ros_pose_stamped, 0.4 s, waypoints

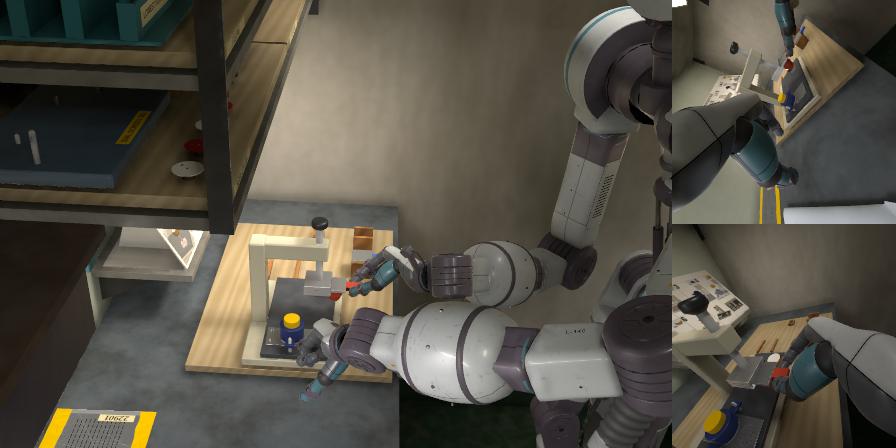R 564 -145 143, 75 -19 -63, -23 -97 3, 6, tips 25 39 153, 25 74 155, 9 56 79. L 717 135 151, 50 -12 -86, 6 99 -10, 43, tips 21 -15 153, 21 -102 155, 8 -55 93. Base. Camera 864 1218 1137, -15 -84 -52, -99 17 2
right_pose: {position: {x: 0.5637, y: -0.1449, z: 0.1428}, orientation: {x: 0.897, y: -0.096, z: 0.426, w: 0.063}}
right_gripper: {position: 0.0057}
right_thumb: {thumb_x: 0.0246, thumb_y: 0.0390, thumb_z: 0.1530}
right_index: {index_x: 0.0254, index_y: 0.0744, index_z: 0.1549}
right_middle: {middle_x: 0.0087, middle_y: 0.0558, middle_z: 0.0789}
left_pose: {position: {x: 0.7168, y: 0.1351, z: 0.1512}, orientation: {x: 0.016, y: 0.964, z: -0.058, w: 0.258}}
left_gripper: {position: 0.0432}
left_thumb: {thumb_x: 0.0212, thumb_y: -0.0147, thumb_z: 0.1532}
left_index: {index_x: 0.0214, index_y: -0.1018, index_z: 0.1545}
left_middle: {middle_x: 0.0084, middle_y: -0.0546, middle_z: 0.0929}
base: {forward: 0.0000, left: 0.0000, turn_left: 0.000}

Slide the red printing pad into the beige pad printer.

right_pose: {position: {x: 0.5926, y: -0.1520, z: 0.1431}, orientation: {x: 0.897, y: -0.095, z: 0.427, w: 0.062}}
right_gripper: {position: 0.0000}
right_thumb: {thumb_x: 0.0301, thumb_y: 0.0721, thumb_z: 0.1399}
right_index: {index_x: 0.0298, index_y: 0.0422, index_z: 0.1399}
right_middle: {middle_x: 0.0087, middle_y: 0.0551, middle_z: 0.0795}
left_pose: {position: {x: 0.7166, y: 0.1347, z: 0.1509}, orientation: {x: 0.017, y: 0.964, z: -0.057, w: 0.260}}
left_gripper: {position: 0.0433}
left_thumb: {thumb_x: 0.0214, thumb_y: -0.0146, thumb_z: 0.1532}
left_index: {index_x: 0.0214, index_y: -0.1020, index_z: 0.1545}
left_middle: {middle_x: 0.0084, middle_y: -0.0546, middle_z: 0.0930}
base: {forward: 0.0001, left: -0.0002, turn_left: 0.000}
